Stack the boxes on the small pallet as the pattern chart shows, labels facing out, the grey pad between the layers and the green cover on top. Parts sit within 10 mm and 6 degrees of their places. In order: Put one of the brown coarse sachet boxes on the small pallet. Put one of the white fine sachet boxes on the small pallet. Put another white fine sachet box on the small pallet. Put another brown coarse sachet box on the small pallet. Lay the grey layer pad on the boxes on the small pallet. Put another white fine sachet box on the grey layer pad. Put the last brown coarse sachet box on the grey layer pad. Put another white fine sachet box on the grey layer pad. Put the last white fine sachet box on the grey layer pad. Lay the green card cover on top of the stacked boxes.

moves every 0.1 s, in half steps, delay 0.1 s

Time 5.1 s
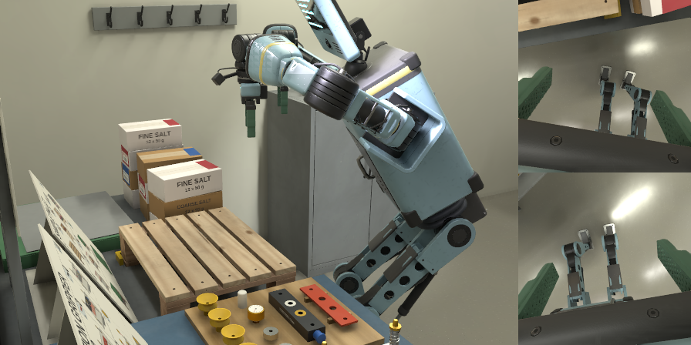C518 R516598720500600499492501600110e516556796 L493593629501600500492500600110e540556571

hold
R500494500e487514495 L500494500e492512499
R500480500e470532487 L502480500e478526498
R500464500500500502500e466534480 L500462500500500502500e472524501
R500452500e469524475 L500450500e473514509
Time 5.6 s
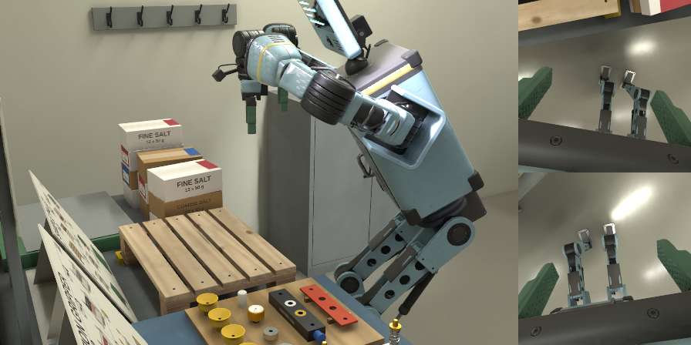C518 R517595720500600499491501600110e514559795 L494590629500600500492500600110e538559571

R502450500e477514474 L502448500e475506513
R500460500e486504479 L502460500e485496510
R500470500e492498487 L500470500e493482507
R500466500e492494485 L500464500e499470506
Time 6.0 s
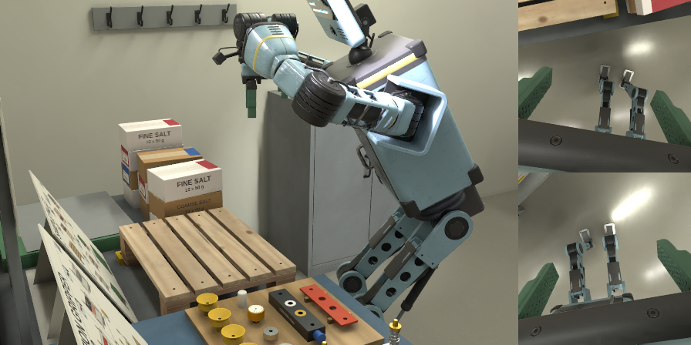C518 R517585720499600499492501600110e508562790 L494580629500600500492500600110e534560573

R500460500e496488486 L498460500e505460506
R498470500e503484494 L498472500e506466503
R498490500500500498500e506488503 L498492500500500498500e506480501
L498504500
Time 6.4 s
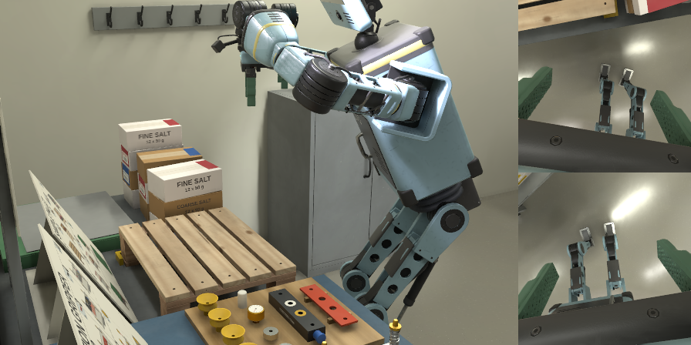C518 R517578720499600499492501600110e508560788 L494573629500600500492500600110e534553574

R500504500
hold
hold
hold
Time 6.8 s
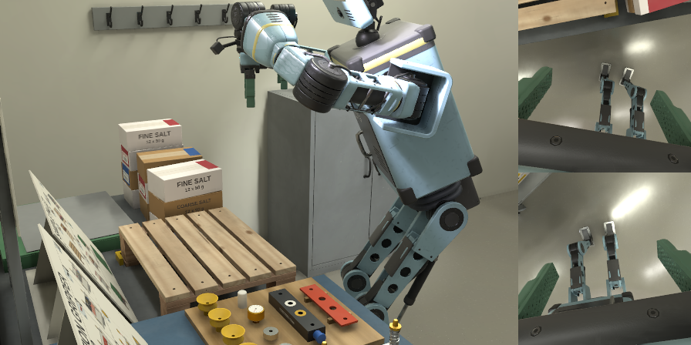C518 R516579720500600499492501600110e508559788 L493574629501600500491500600110e534553574

hold
R502500496500502498500
R505500491498504496500
R511500487493506493500
R514500482491510491500e502496500
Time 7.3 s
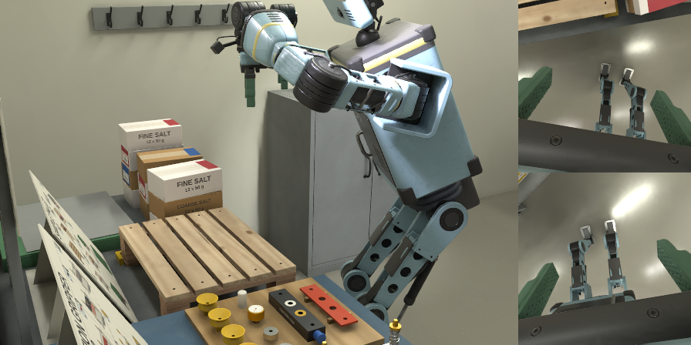C518 R517579719502600498493502600110e508559788 L493574629501600500491500600110e534552574

R516498478491512489500e502492500
R519498472490514485500e500494498
R524498467488518481500e498502496
R526492463485520477500e498504496
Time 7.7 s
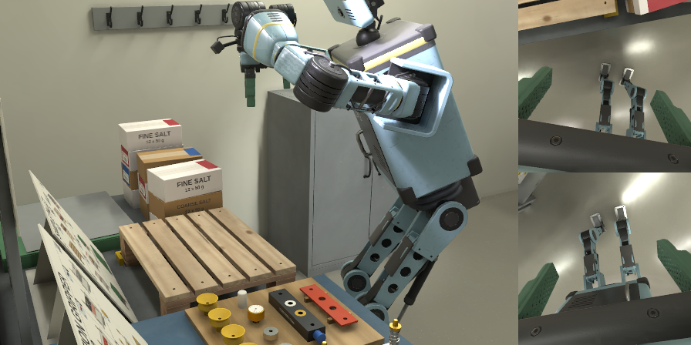C518 R521579714510599491502509600110e508559788 L493574629501600500491500600110e534552574

R530488458485524474500e500496496
R533486454487526471500e498498496
R535482450486530467500e498500496
R534476446486534461500e500496496
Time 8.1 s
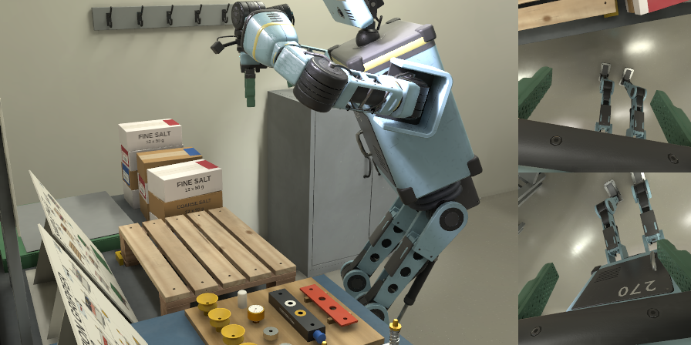C518 R527576705526594478522516596110e508558786 L493574629501600500491500600110e534552574

R534468444487536457500e500496498
R534462442489538453500e497500494
R532456440490540449500e497502494
R525448437492542443500e497502494
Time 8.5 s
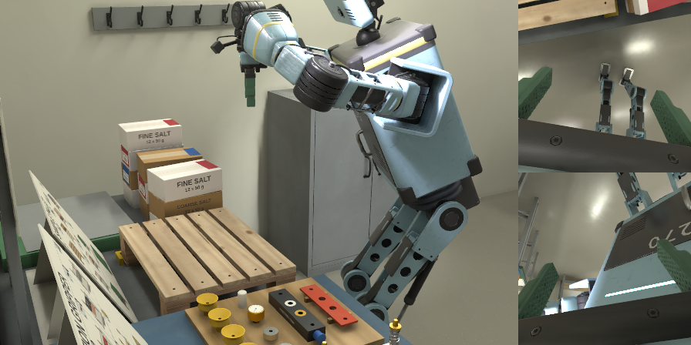C518 R534570693545580460552513585110e507558785 L493574629501600500491500600110e534552574

R519438435493544438500e499496494
R509434435497546434500e497500494
R499428436498546430500e497500494
R487424435501546423500e497500494
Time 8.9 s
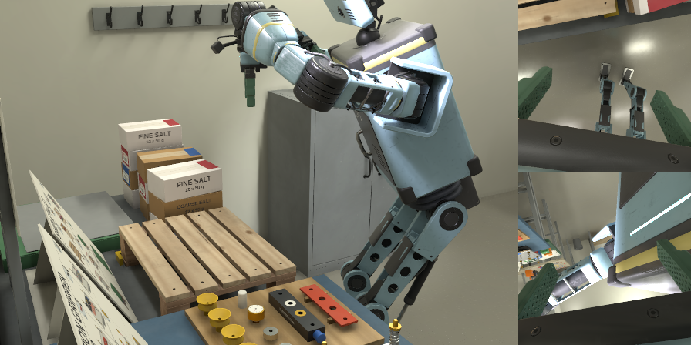C518 R539557679559553440577485562110e507557783 L493574629501600500491500600110e535552574

R473418437503546419500e499494494
R457422438503544415500e497500492
R441426442504544409500e497502492
R426430446503542405500e497502492
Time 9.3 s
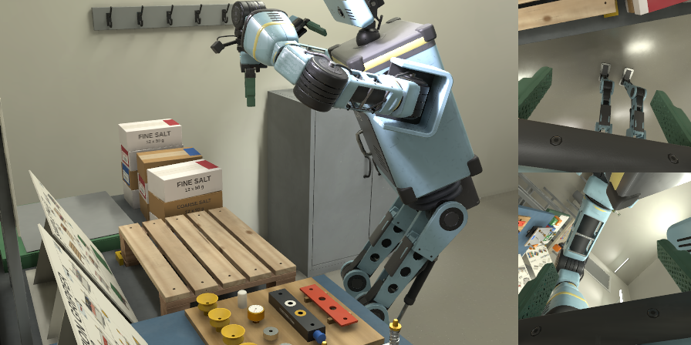C518 R533540665557519420570438535110e506556781 L493574629501600500491500600110e534552574

R412434452503540405500
R399446457503540401500
R387456464501538399500
R378468471499538398500
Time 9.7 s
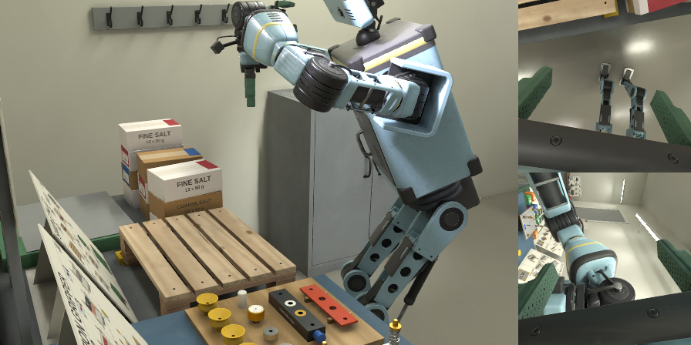C518 R514526655532488406517403518110e506555779 L493574629501600500491500600110e534552574

R375482480496536396500
R376496486492534394500
R378510490490534392500
R386524491488532393500e495492474
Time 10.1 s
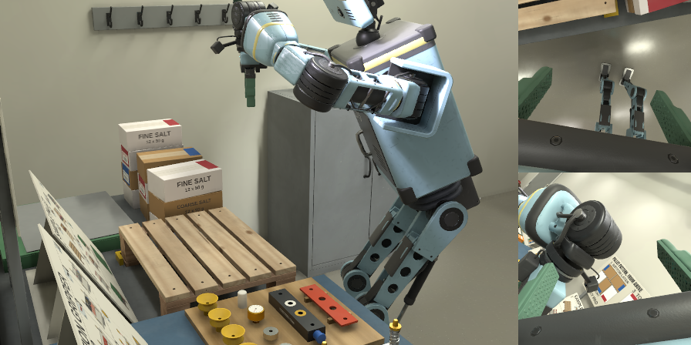C518 R487522650490476403448418525110e505555776 L493574629501600500491501600110e534552574

R401536493486532393500e497486474
R417550493486532395500
R437560493489530399500
R457572493489528403500e496490464
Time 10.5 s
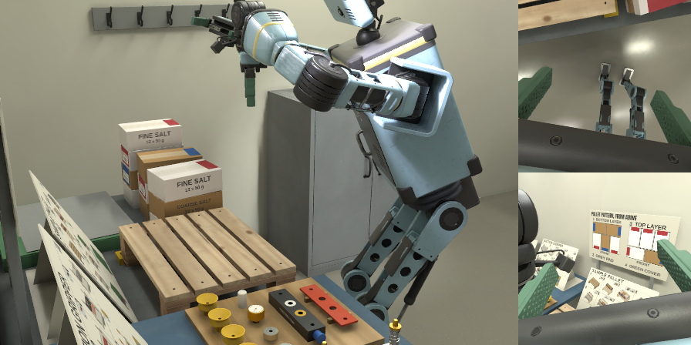C518 R465529648453491412414481548110e504553770 L493573629500600500491500600110e535552574

R477572493492528408500e498486466
R493576495496528414500e498488462
R506576499499530418500e500486468
R517578504501530421500e500488468
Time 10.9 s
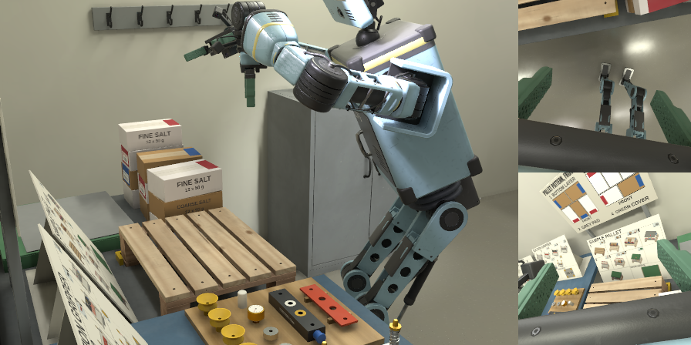C518 R459546647440525424435541565110e503551763 L493574629501600500491500600110e534552574

R527572507504532427500e503484472
R534574514508532431500e501492470
R540566520511532434500e501488472
R543560523513534440500
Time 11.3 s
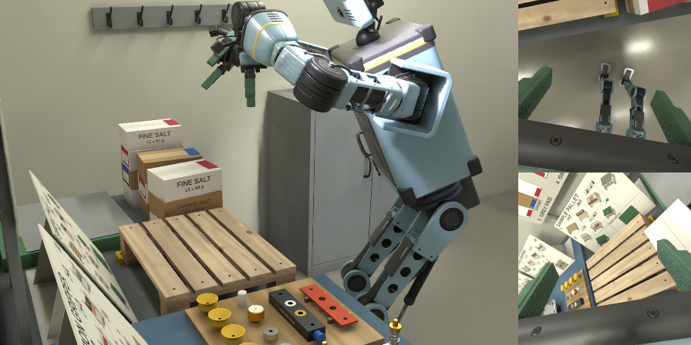C518 R465562649446559440483563576110e504549756 L493574629501600500491500600110e534552574

R545550527516532448500
R546542529517530454500
R544534531517528458500
R544528531518526464500
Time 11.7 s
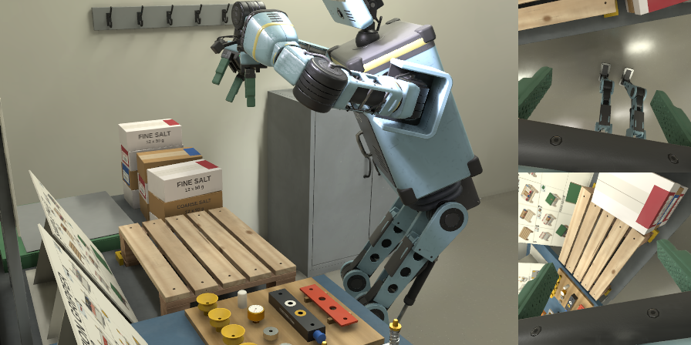C518 R475573655463583459527552581110e504547751 L493574629501600500491500600110e534553574

R540522530519524468500e502490486
R537518526517522472500e503490488
R533512524516518478500e503492488
R529512521514514482500e503496492 Le500498500
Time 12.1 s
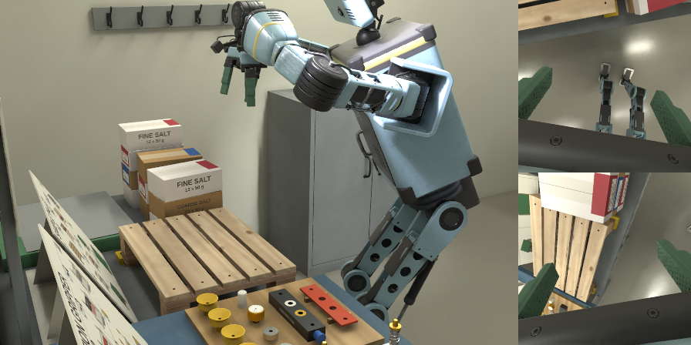C518 R484578662479595476553532579110e505545748 L493573629500600500491500600110e535552574

R522504518512512485500
R518504516511510487500
R515500510507508491500
R511502507504506496500
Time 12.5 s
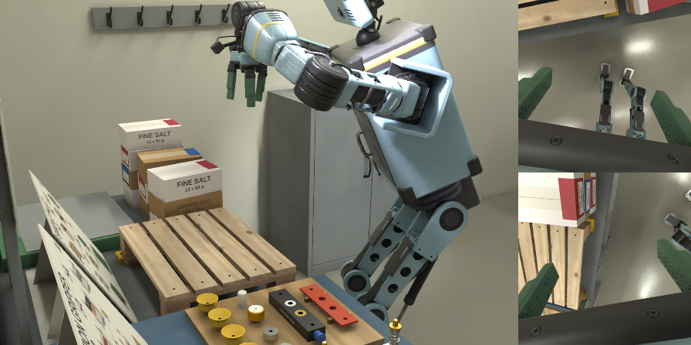C518 R489579666488599487564517575110e505545747 L493574629501600500491500600110e535552574

R504500504502502498500
hold
hold
hold
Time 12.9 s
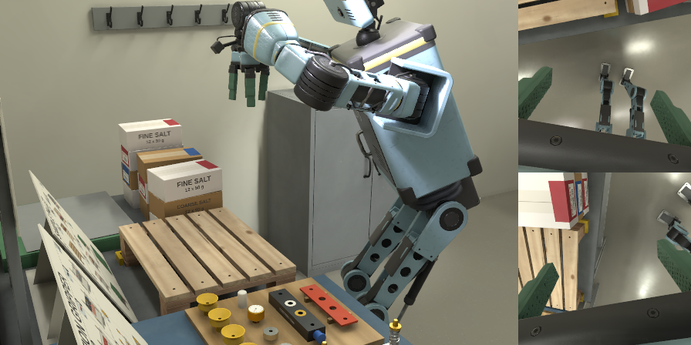C518 R490580667491599489566514574110e505544747 L493574629501600500491500600110e535552574

hold
L500502502502500500500
L498504504506498499500
L499506506510496499500
L499508508512496501500
L497510510516496500500
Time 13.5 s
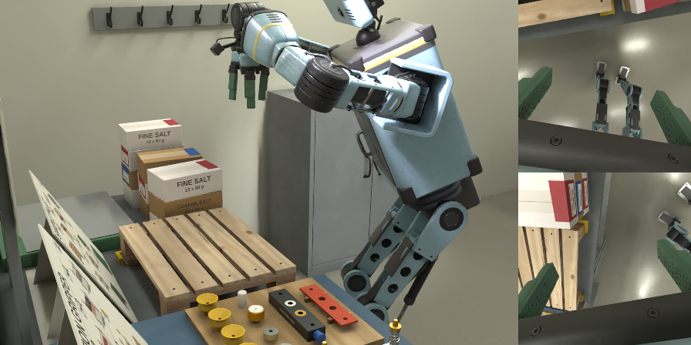C518 R490580667491599489566514574110e505544747 L493575630501600505490495599110e536553572

L497510512520494500500
L498510516522492500500
L498510516524490499500
L496508519528488499500
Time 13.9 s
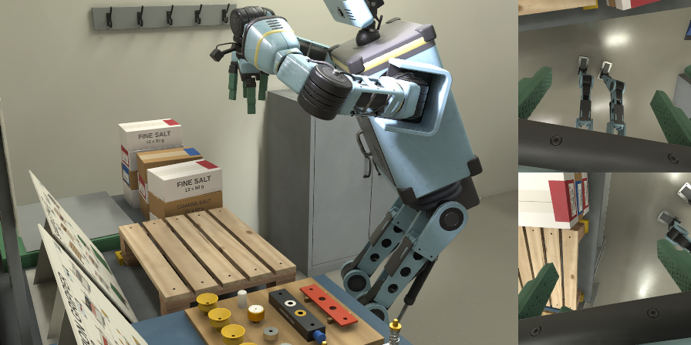C518 R490580667491599489566514574110e505544747 L493577632500598518485483597110e537557570

L494506519532486498500
L494504519534484498500
L494502519536482498500
L492496517538480498500
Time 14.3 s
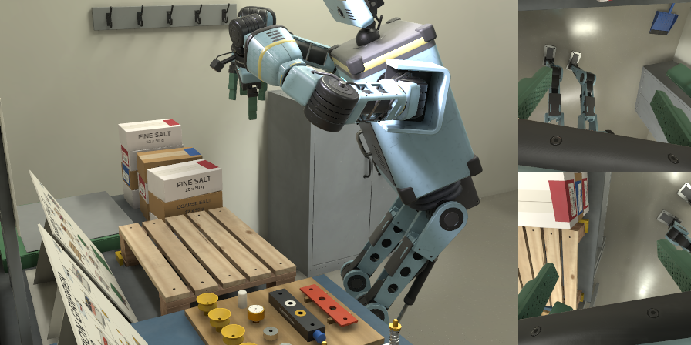C518 R490580667491599489566514574110e505544747 L492578637498592539475461589110e540562566

L490490515540480496500
L487486512542478495500
L485480508544474495500
L482474502546470495500
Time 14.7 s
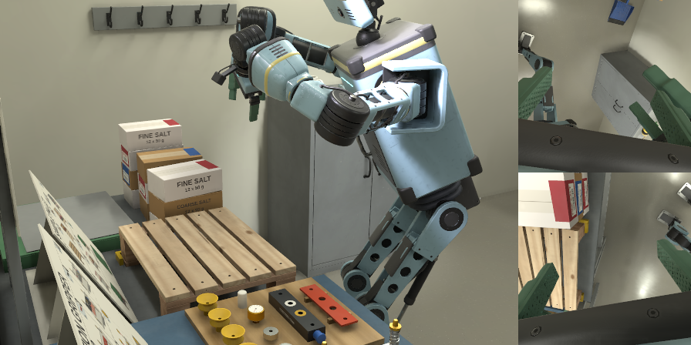C518 R490580667491599489566514574110e505544747 L489576640491574567459436565110e548571560

L477468496548468495500
L474464487548468495500
L473460479549466492500
L471454471549464492500
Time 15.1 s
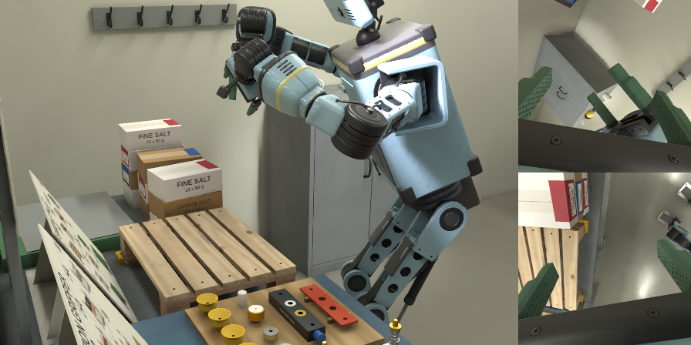C518 R490580667491599489566514574110e505544747 L485570639477551583446422533110e555575556

L468450463551464492500
L466446464553466490500
L462442466557468486500e529504489
L456438471562472481500e515500494
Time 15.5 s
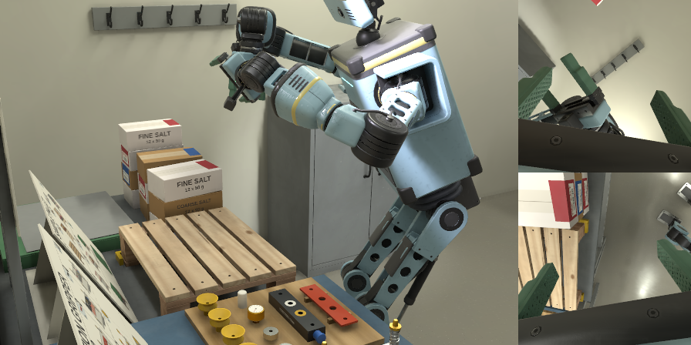C518 R490580667491599489566514574110e505544747 L478559632456520587438423486110e565578551

L449436478568476476500e500504500
L440438485573478472500e479500508
L429446492575480465500e463496514
L421458495574482459500e458494517
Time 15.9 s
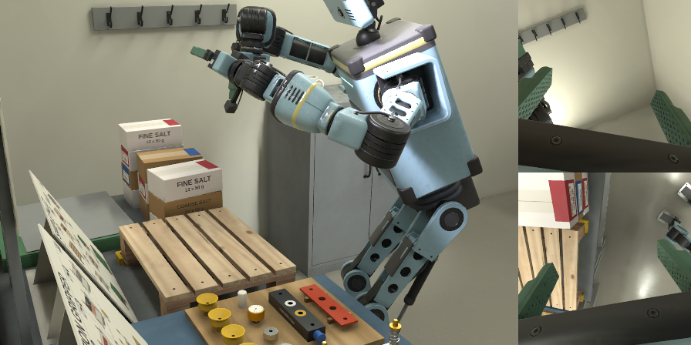C518 R490580667491599489566514574110e505545747 L467546627440487579434454441110e565578551

L417476493572482456500e450486522
L413498492567482450500e450484524
L410520490562478445500e451482526
L417538493558476443500e455476525
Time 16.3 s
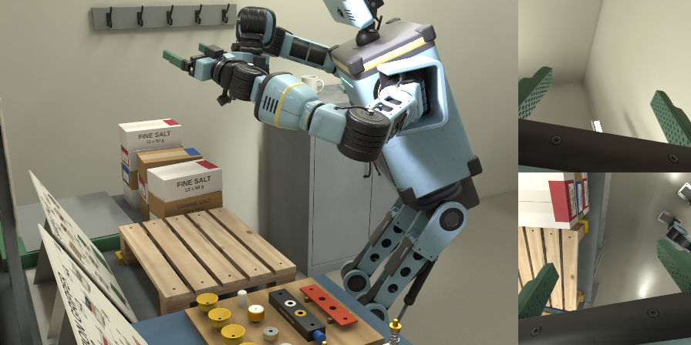C518 R490580667491599489566514574110e505545746 L449540625423473557438514423110e555575556

L423558497552474440500e453472529
L435574497545472439500e457468529
L447588498539468437500e459464531
L463598496531466436500e463462530
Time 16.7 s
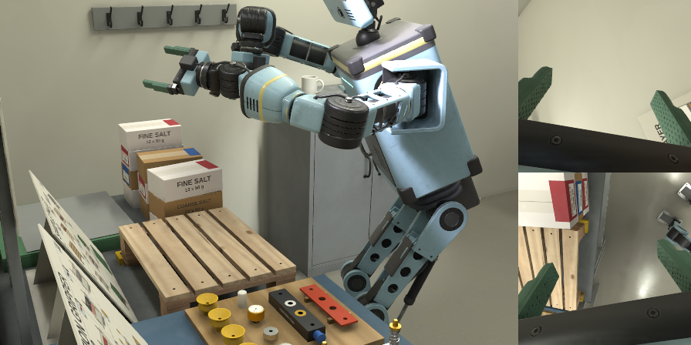C518 R490580667491599489566514574110e505545746 L431555623404498530478569432110e543568563

L481596496527464437500e465458532
L499594490523462439500e469458532
L512578485520460441500e473460531
L524562479518460444500e477456531
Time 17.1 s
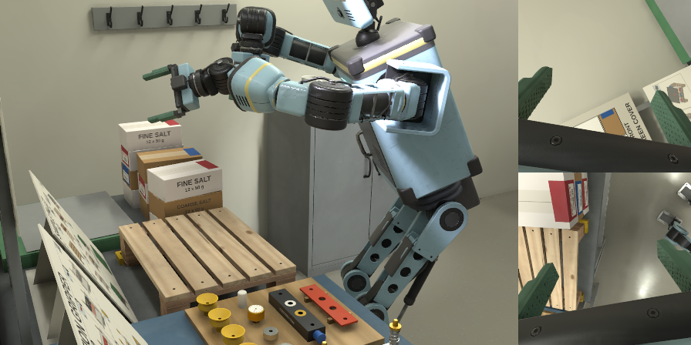C518 R490580667491599489566514574110e505545746 L427573622406534509524581446110e538561568

L532544478518458448500e479460531
L536526476521456451500e481462530
L536512478525454453500e480466532
L532506482527450457500e478476535
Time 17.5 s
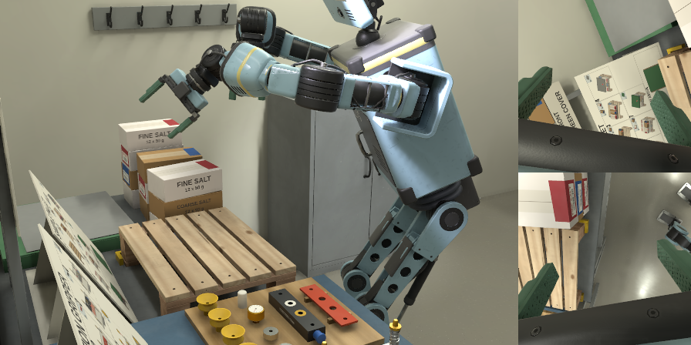C518 R490579667491599489566514574110e505544746 L434583617427567490567569473110e533553575

L525506489528452463500e474482537
L517504494527456469500
L516506496523458471500
L516506502521462471500
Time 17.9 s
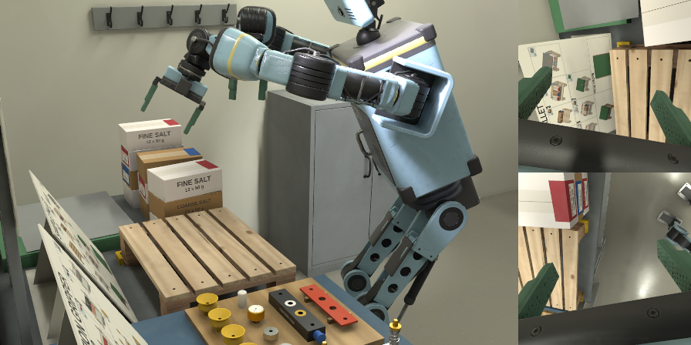C518 R490579667491599489566514574110e505544747 L439584614454587485587548514110e529549582

L517500508519464474500e480490534
Re502498500 L519498510519468476500e485488532
L519494512518470478500e489490527
L520494514516472478500
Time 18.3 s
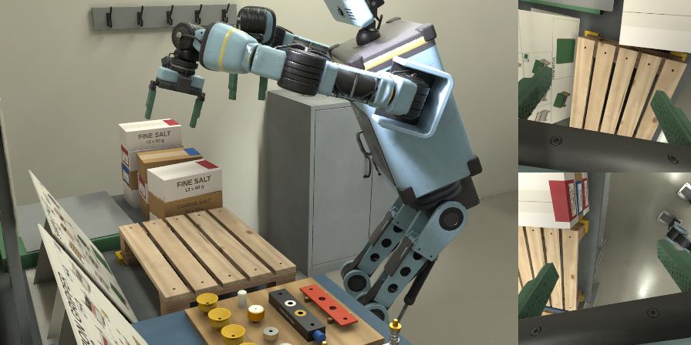C518 R490580667491599489566514574110e505544747 L443585616476597490586526543110e525547589

L518486518514476480500
L518498518514478480500
L516492516512480483500
L516492516510484483500
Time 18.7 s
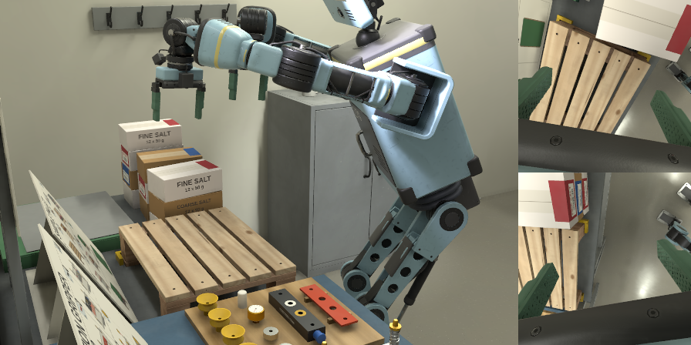C518 R490580667491599489566514574110e505544747 L447583619493600498579507561110e522547595

L516492514510486485500
L514492515509486489500
Re500502500 L511492511507488489500e497492512
L509492509505492491500
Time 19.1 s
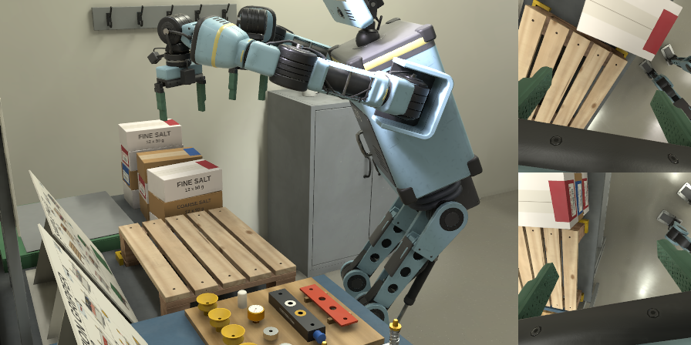C518 R490580667491599489566514574110e505544747 L450581622503600506571494570110e520546599

L505494509505494493500
L505498506503496494500
L504496504
L502498502502498500500
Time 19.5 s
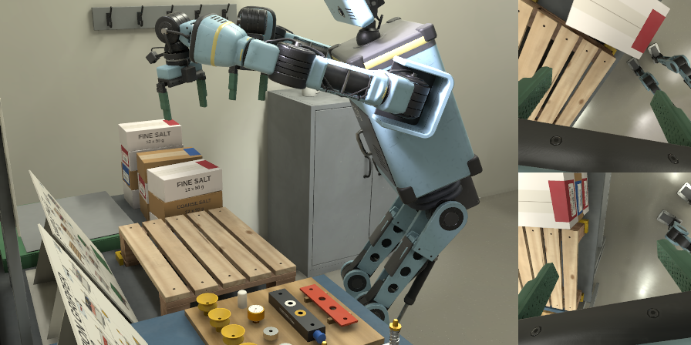C518 R490580667491599489566514574110e505544747 L452580624509599510566487574110e519545602

hold
L500500500500500500500
hold
hold
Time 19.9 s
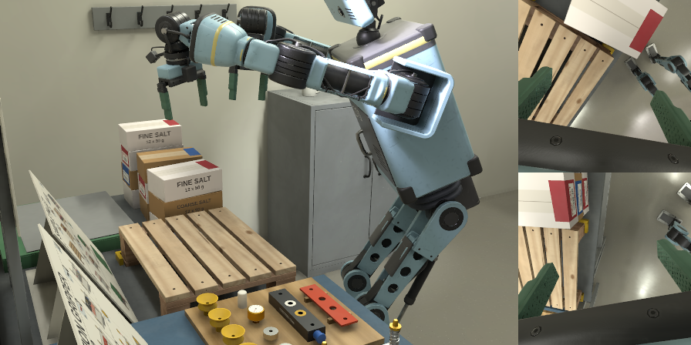C518 R490580667491599489566514574110e505544747 L452580624509599511566486574110e520546601

R500520500500500500460 L498520500498502500460
R500542498502500500460 L498542500498502500460
R498570498502502500460 L498568500500502498460
R498582498500500500460 L500580500500500500460e501538472
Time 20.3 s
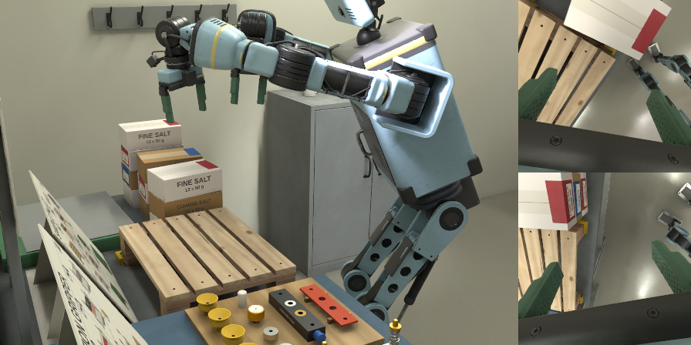C518 R490584667491599490566514574091e505546747 L452584625509599509567487574093e519548600

R498572502500500500460 L502572500502500500460e503532473
R500548502500500500460 L502548500502498500460e502520484
R502524502500500500460 L502522502502498500460
R502508500500500500466 L500508502500500500465
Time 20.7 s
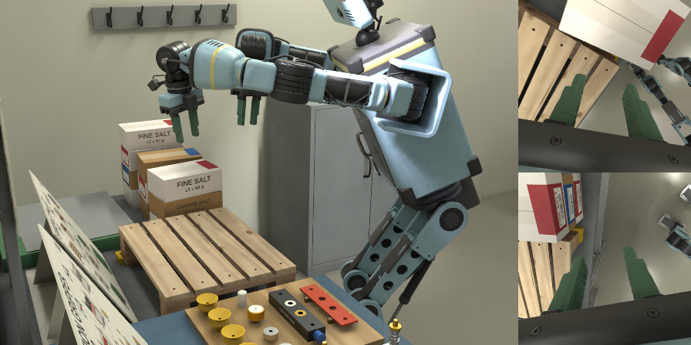C518 R490599667491599490566514574034e502554748 L452598625510599510566486574035e520554595

L500502500500500500500
hold
B500500499
B504504493
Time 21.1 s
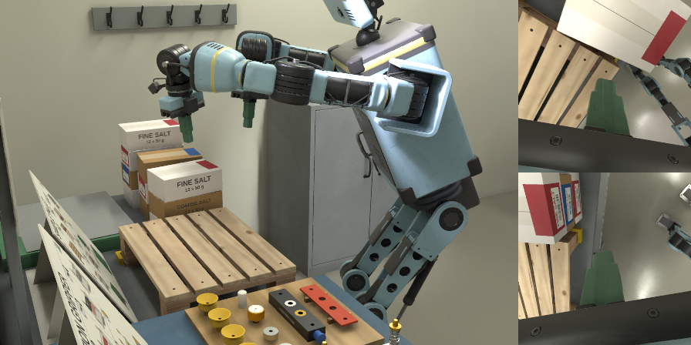C518 R490600667491599490566514574000e502555748 L452600625510599510566486574000e520555595

B510510480
B517517466
R494504497500500498500 B524523454
B529527445
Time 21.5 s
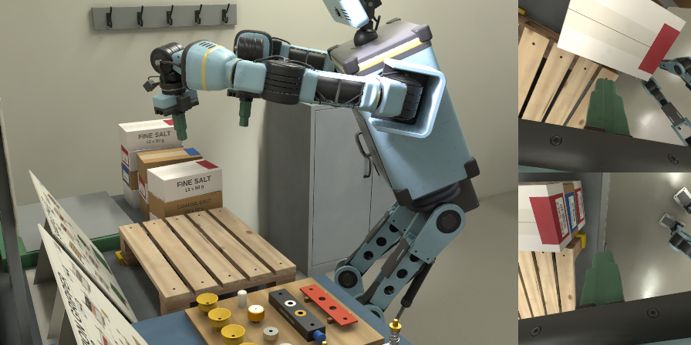C518 R486599669490599491570514570000e502555750 L446599629510599510570486570000e511555596

B532530438
B534531435
B534531436
R500500500 B531529440
